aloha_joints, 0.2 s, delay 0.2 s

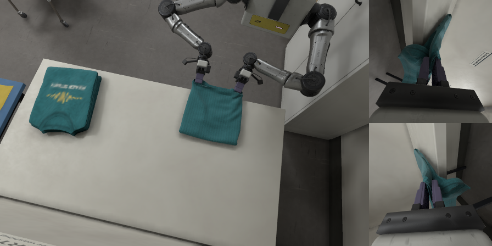R joints 44 66 -65 133 -4 -58 -12, 510 -266 34, 95 11 -30, -30 -5 -95, 11. L joints 83 10 -107 118 6 -101 22, 488 -50 36, 95 -8 -31, 31 6 95, 11. Torso joints 145. Base. Camera 1150 -167 1138, -33 -8 -94, -33 94 3
[1.443, 0.173, -1.865, 2.064, 0.104, -1.768, 0.381, 0.12, 0.772, 1.147, -1.127, 2.323, -0.067, -1.015, -0.203, 0.12, 0.145, 0.000, 0.000, 0.000]

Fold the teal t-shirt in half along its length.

[1.430, 0.159, -1.868, 2.089, 0.096, -1.810, 0.386, 0.12, 0.748, 1.172, -1.125, 2.358, -0.089, -1.026, -0.184, 0.12, 0.145, 0.000, 0.000, 0.000]
